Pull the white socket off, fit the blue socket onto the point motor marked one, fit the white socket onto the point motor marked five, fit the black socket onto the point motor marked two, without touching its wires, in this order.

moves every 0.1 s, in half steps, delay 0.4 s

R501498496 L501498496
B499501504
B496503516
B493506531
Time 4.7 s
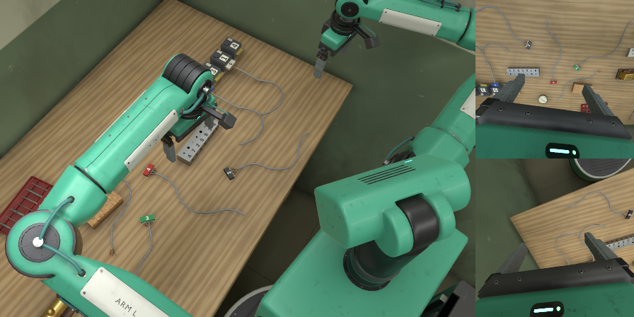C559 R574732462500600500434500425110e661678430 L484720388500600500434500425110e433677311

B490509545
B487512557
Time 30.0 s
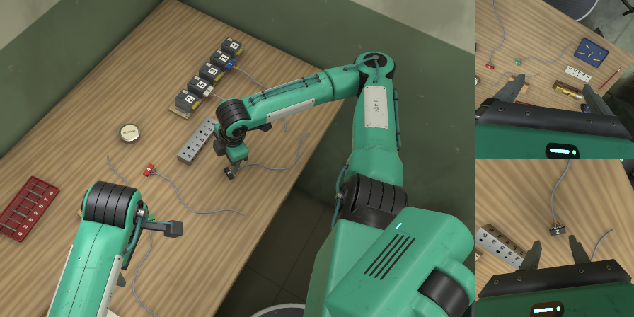C559 R508783410500600501548501412052e596719441 L459720323500600500474500404110e447677232

R501496498
R502504499
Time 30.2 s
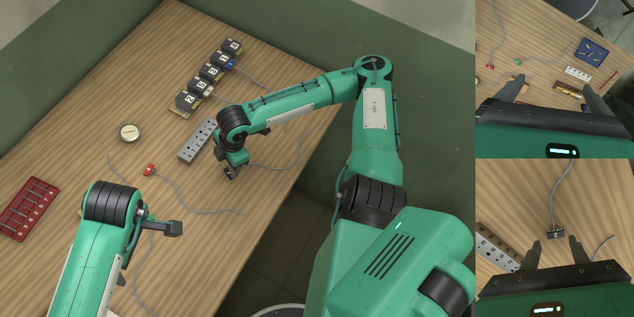C559 R509787409499600500551500414052e596722440 L459720323500600500474500404110e447677232

R506520500502500499500
R508532500503500497500
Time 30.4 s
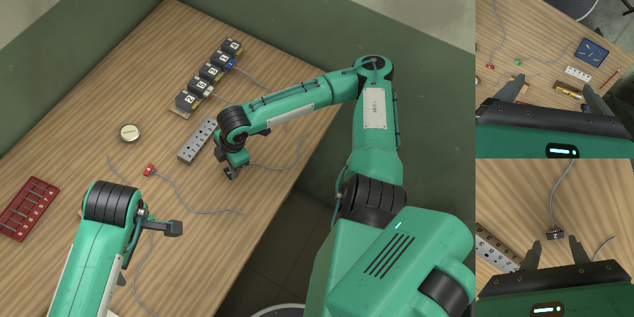C559 R509787409499600500551500414052e597722440 L459720323500600500474500404110e447677232

R506534500
R504528499
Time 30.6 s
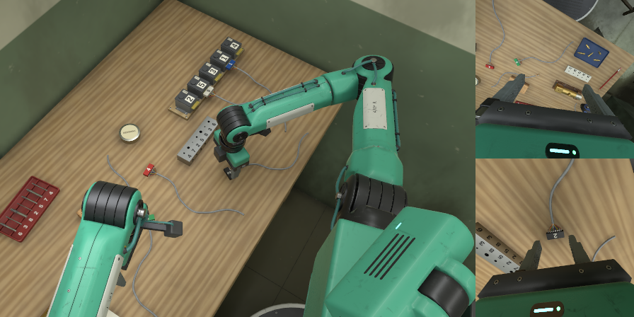C559 R509787409499600500551500414052e597722440 L459720323500600500474500404110e447677232

R502512499
R501502496
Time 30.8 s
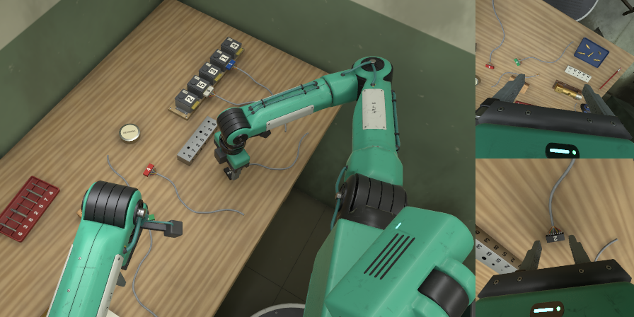C559 R509790409500600501551501414052e597723440 L459720323500600500474500404110e447677232

hold
hold
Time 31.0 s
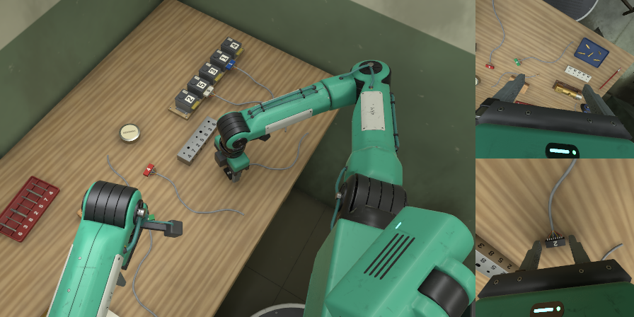C559 R510794410501600501551500414052e597725440 L459720323500600500474500404110e447677232

hold
hold
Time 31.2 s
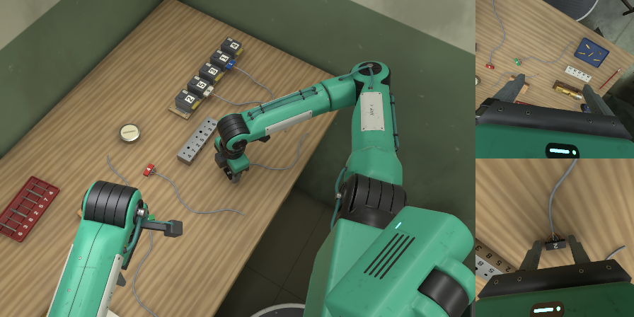C559 R510795410501600501551500414052e597726439 L459720323500600500474500404110e447677232

R502498501
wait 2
R501498498500500500460
R501498498500500500460
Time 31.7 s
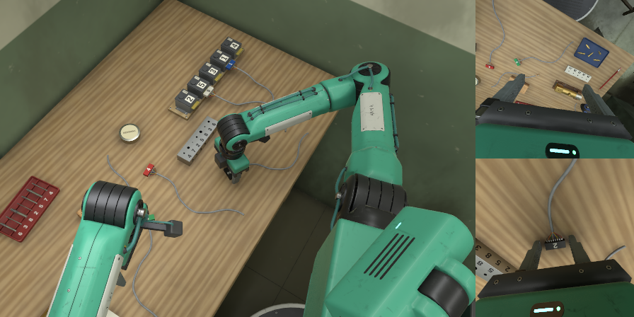C559 R510795409501600501551500414052e597726439 L459720323500600500474500404110e447677232

R501498498500500500460
R502498499500500500490
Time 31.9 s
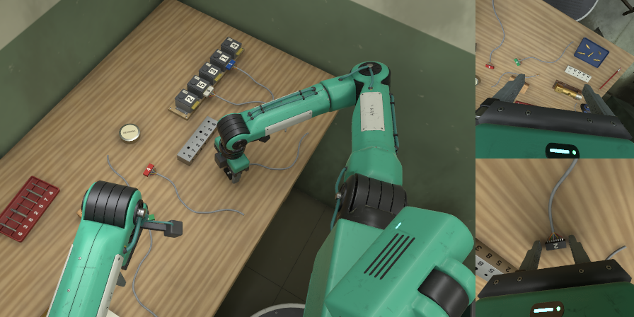C559 R510795410501600501551500414052e597726439 L459720323500600500474500404110e447677232

R502496499500500500490
R502478499500504500490
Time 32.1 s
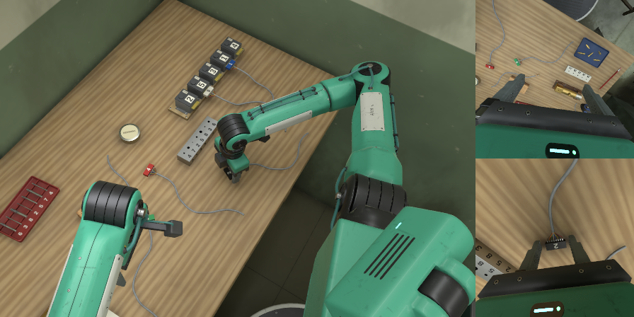C559 R510795410501600501551500414047e597726439 L459720323500600500474500404110e447677232

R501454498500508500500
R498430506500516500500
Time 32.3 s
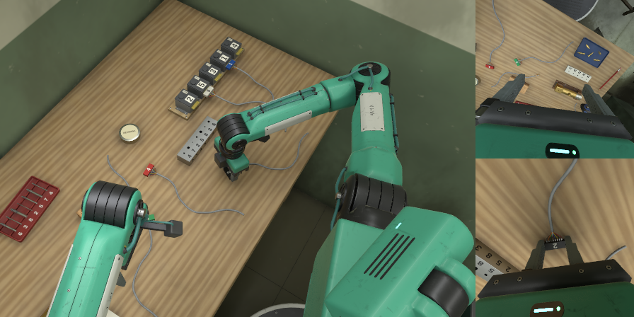C559 R509795410501600501551500414038e596727439 L459720323500600500474500404110e447677232

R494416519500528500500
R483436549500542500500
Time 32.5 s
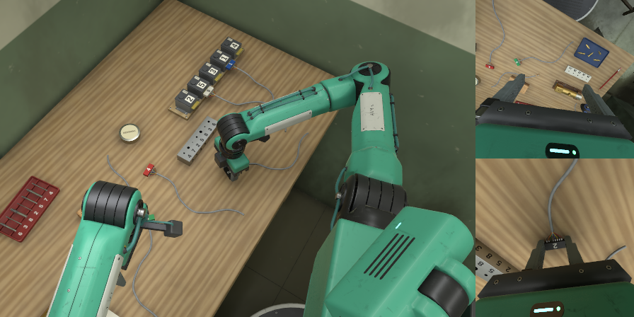C559 R510795410501600501551500414037e597726439 L459720323500600500474500404110e447677232

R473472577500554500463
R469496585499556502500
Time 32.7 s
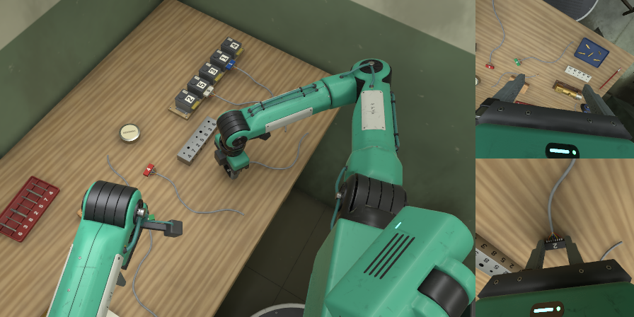C559 R509791410501600500549500413038e597723440 L459720323500600500474500404110e447677232

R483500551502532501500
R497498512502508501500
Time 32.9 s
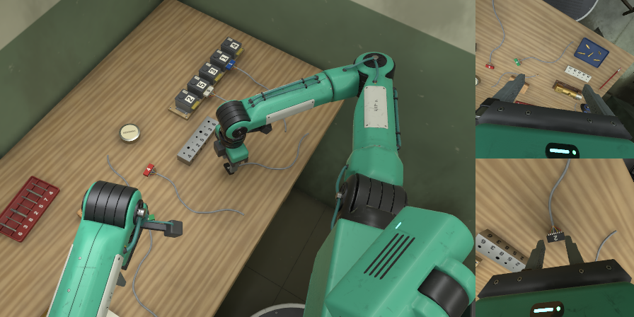C559 R509782412501600500540500408037e597718441 L459720323500600500474500404110e447677232

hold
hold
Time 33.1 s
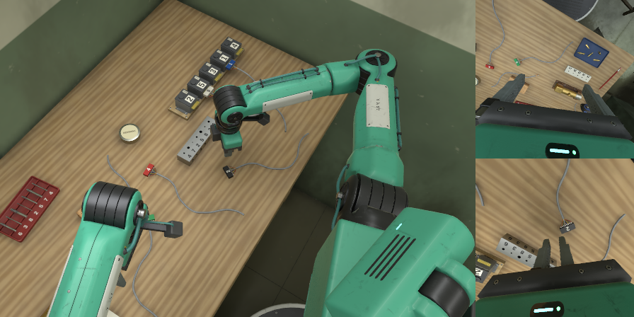C559 R506778421501600500520500402006e596718441 L459720323500600500474500404110e447677232

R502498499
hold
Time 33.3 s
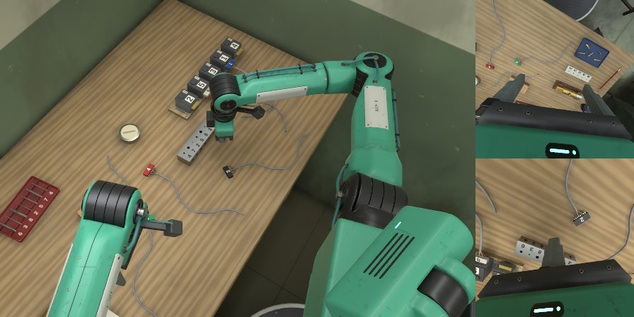C559 R503779427501600500506500400000e595720441 L459720323500600500474500404110e447677232

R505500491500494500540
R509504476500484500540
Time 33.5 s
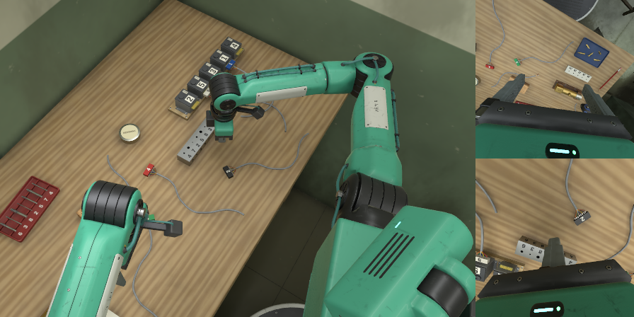C559 R503778427500600500506500400000e595720441 L459720323500600500474500404110e447677232

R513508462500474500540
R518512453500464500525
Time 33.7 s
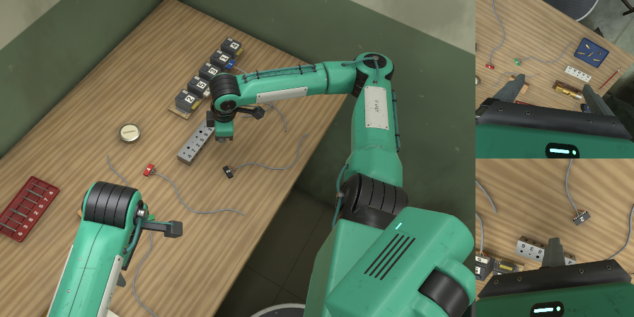C559 R503778427500600501506501400000e595720441 L459720323500600500474500404110e447677232

R521516450500460500500
R519516451500460500500
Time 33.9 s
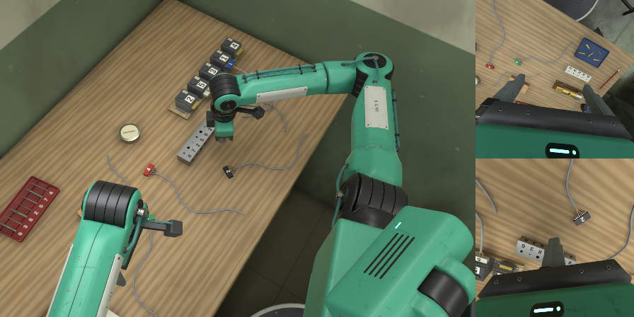C559 R503779427500600500508500400006e595720441 L459720323500600500474500404110e447677232

R516518459500466500500
R511524470500478500500
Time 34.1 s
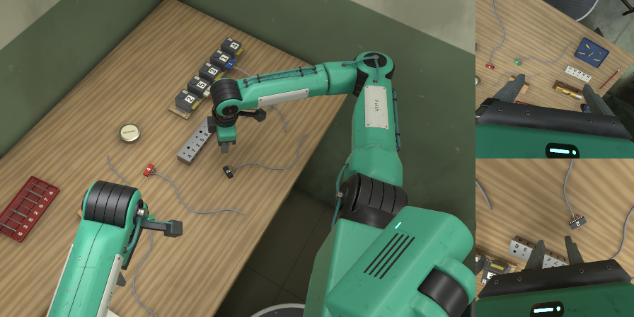C559 R504780423500600500517500402046e596719441 L459720323500600500474500404110e447677232

R508532481500490500500
R505536491
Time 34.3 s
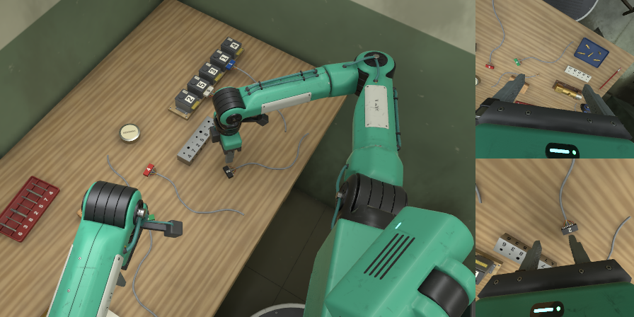C559 R506782418500600501532500405053e596718441 L459720323500600500474500404110e447677232

R503536497
R502536499
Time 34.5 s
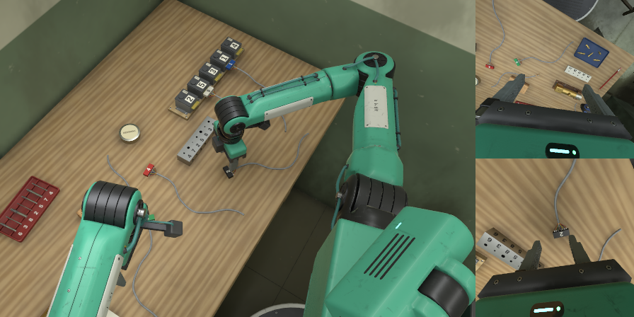C559 R508784413500600501545501411053e596719441 L459720323500600500474500404110e447677232

R501526498
R501512498
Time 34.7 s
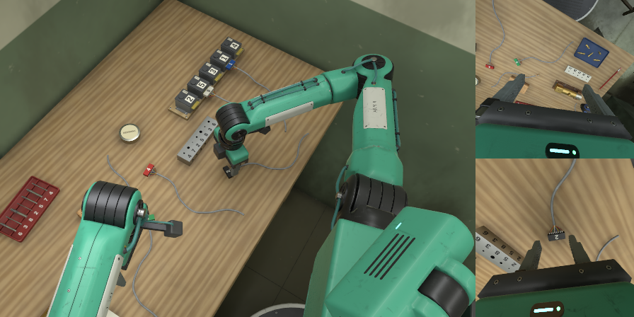C559 R509788411500600501549500413053e596722440 L459720323500600500474500404110e447677232

hold
hold
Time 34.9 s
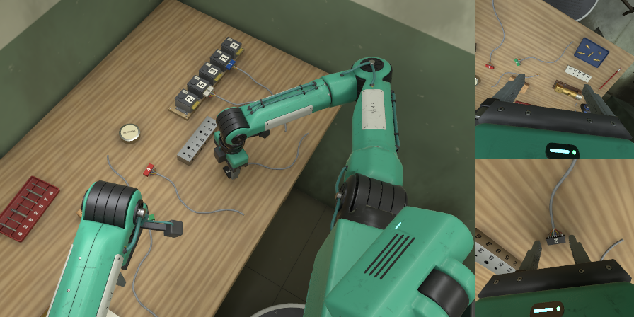C559 R509792411500600501549500413053e596724440 L459720323500600500474500404110e447677232

hold
hold
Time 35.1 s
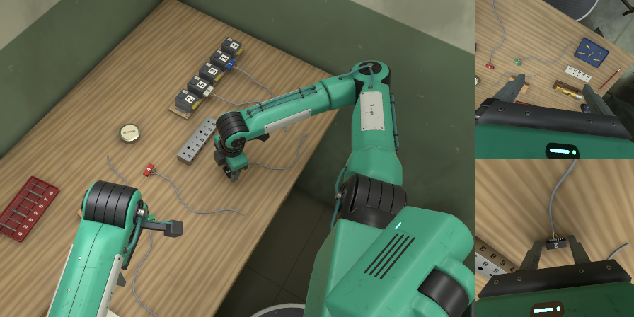C559 R509795411500600501549500413053e596726439 L459720323500600500474500404110e447677232

R502496499
R504496499
hold
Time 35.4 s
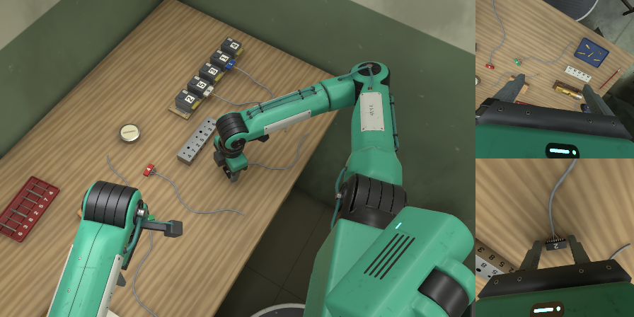C559 R509796411500600501549500413053e596726439 L459720323500600500474500404110e447677232

hold
R501498498500500500460
R501498498500500500460
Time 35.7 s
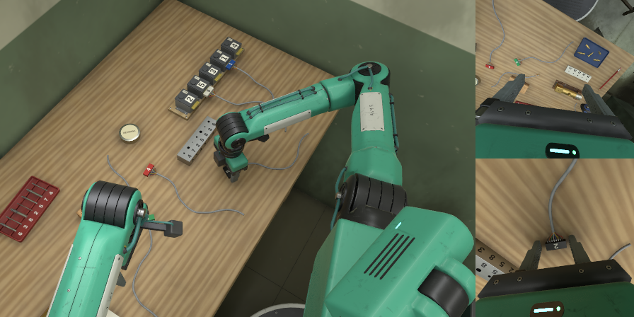C559 R509796411500600501549500413053e596726439 L459720323500600500474500404110e447677232

R503498497500500500460
R503498497500500500490
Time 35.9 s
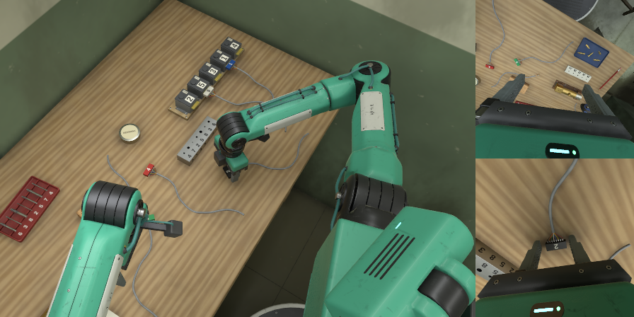C559 R509796411500600501549500413053e597726440 L459720323500600500474500404110e447677232

R502496499500500500490
R501476498500502500490
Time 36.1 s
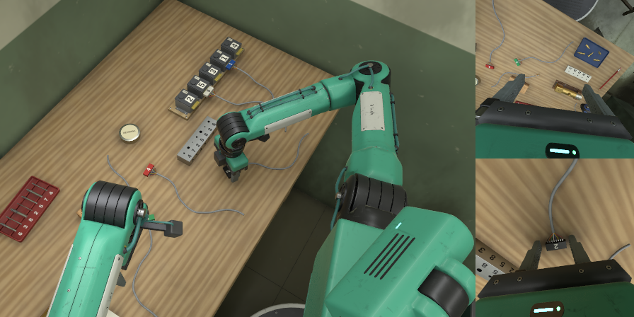C559 R509796411500600501549500413051e597726440 L459720323500600500474500404110e447677232

R501452498500508500500
R498428508500518500500
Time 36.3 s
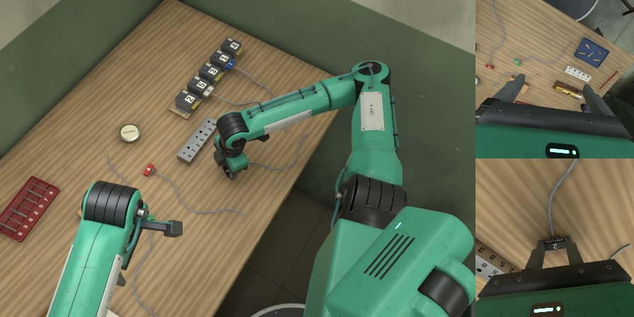C559 R509796411500600500549500413038e597726440 L459720323500600500474500404110e447677232

R494416521500528500500
R483438549500542500500
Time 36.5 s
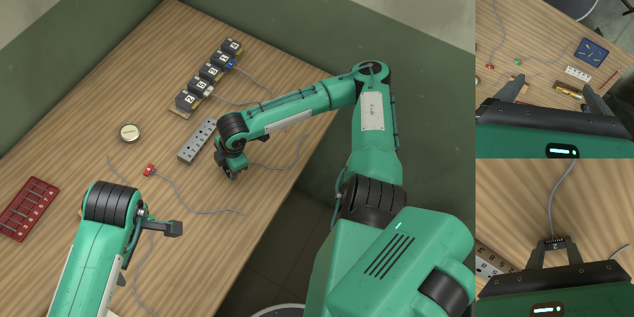C559 R509796411500600500549500413037e597726440 L459720323500600500474500404110e447677232

R473476577500554500500
R468498595500560500500
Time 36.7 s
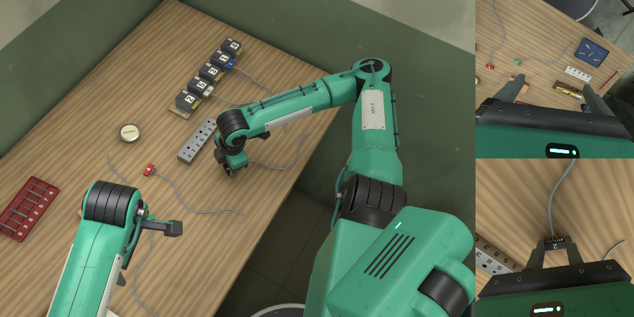C559 R509791411500600500546500411037e597723440 L459720323500600500474500404110e447677232

R463502602502560501500
R463502604502560501500
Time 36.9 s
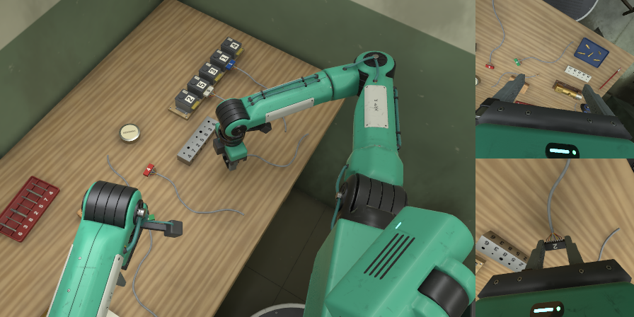C559 R508782413500600500537500407037e597717441 L459720323500600500474500404110e447677232

R463504602502560501500
R466506592502558501500
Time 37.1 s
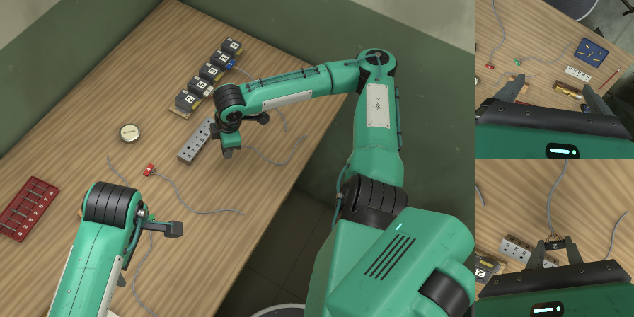C559 R505779422500600500517500402037e596718441 L459720323500600500474500404110e447677232

R470508581502552501500
R472524560502532501500
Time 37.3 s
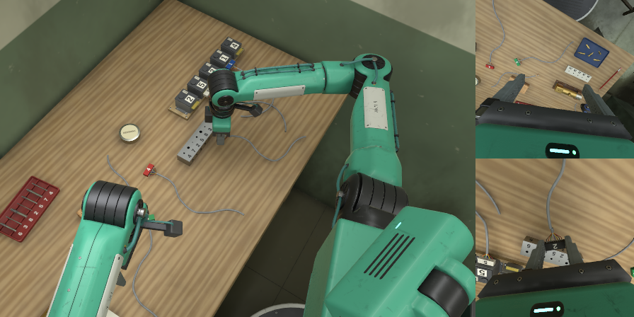C559 R501779433501600500494500400037e594723441 L459720323500600500474500404110e447677232

R472542538
R475536522
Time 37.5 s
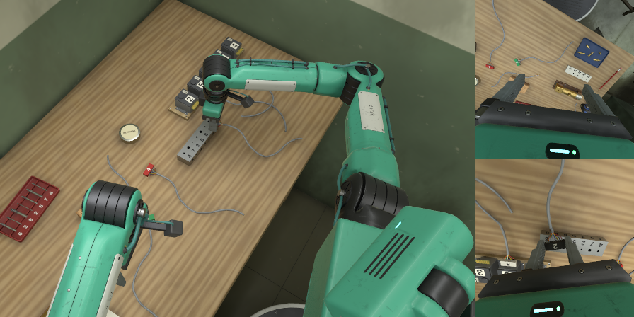C559 R497780445501600499472500404037e590728440 L459720323500600500474500404110e447677232

R480518513
R488504505502500501500
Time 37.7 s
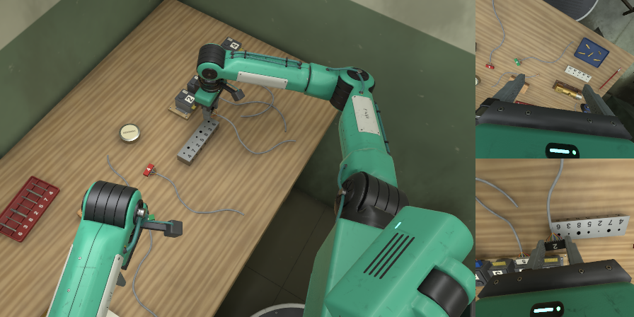C559 R493781454501600499453500412037e585733439 L459720323500600500474500404110e447677232

R496500499
R501498498502500501500
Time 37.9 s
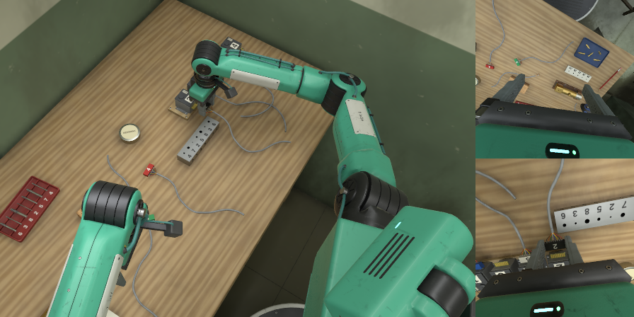C559 R490785459501600499449500414037e581737438 L459720323500600500474500404110e447677232

hold
hold
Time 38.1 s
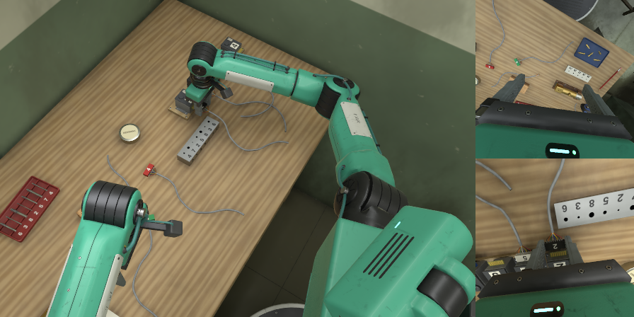C559 R487788460501600500449500414037e578739437 L459720323500600500474500404110e447677232

R499496498
R496496499500498500500
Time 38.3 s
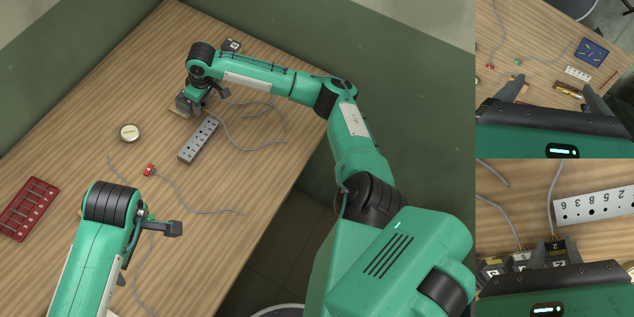C559 R487788461501600500449500414037e577740437 L459720323500600500474500404110e447677232

R496496499
R496498501502500501500
